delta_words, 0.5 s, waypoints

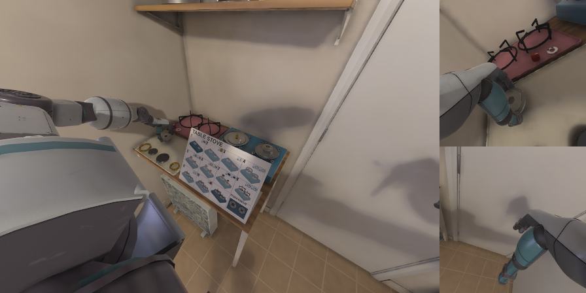R 653 444 163, 0 100 0, 71 0 71, 119, tips 21 -14 152, 30 130 154, 6 130 155. L -378 640 819, 0 100 0, -51 0 -86, 69, tips 21 -12 153, 30 -102 155, 6 -102 154. Base. Head 45 42. Camera 689, 0 67 74, 100 0 0

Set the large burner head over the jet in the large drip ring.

R right 1i500500500m500500500 L right 177 up 108 near 21 cw 13 close 15t500486499i500510500m500505500 B500500500
